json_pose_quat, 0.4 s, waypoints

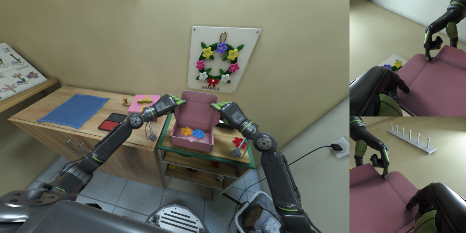R 536 -74 977, 74 45 -49, 15 61 78, 30, tips 15 16 124, 15 78 125, 6 44 74, -9 41 66, -21 40 59. L 536 92 972, 75 -45 -49, -14 61 -78, 31, tips 14 -15 124, 15 -78 125, 6 -44 74, -10 -40 66, -21 -39 60. Base. Camera 101 19 1345, 69 16 -71, 22 -97 0
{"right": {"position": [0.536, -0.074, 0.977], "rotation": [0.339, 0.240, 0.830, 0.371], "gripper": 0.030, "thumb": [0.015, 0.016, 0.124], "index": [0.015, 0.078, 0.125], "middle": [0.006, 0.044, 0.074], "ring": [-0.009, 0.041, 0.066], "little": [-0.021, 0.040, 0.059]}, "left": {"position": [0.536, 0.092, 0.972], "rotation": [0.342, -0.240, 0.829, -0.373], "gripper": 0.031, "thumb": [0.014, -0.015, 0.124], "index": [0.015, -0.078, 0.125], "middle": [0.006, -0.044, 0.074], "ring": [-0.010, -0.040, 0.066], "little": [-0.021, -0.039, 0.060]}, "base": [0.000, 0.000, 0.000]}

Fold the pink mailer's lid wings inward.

{"right": {"position": [0.542, -0.071, 0.973], "rotation": [0.389, 0.210, 0.808, 0.389], "gripper": 0.015, "thumb": [0.019, 0.022, 0.125], "index": [0.015, 0.078, 0.126]}, "left": {"position": [0.541, 0.090, 0.968], "rotation": [0.400, -0.218, 0.802, -0.386], "gripper": 0.015, "thumb": [0.019, -0.022, 0.124], "index": [0.015, -0.079, 0.125]}}
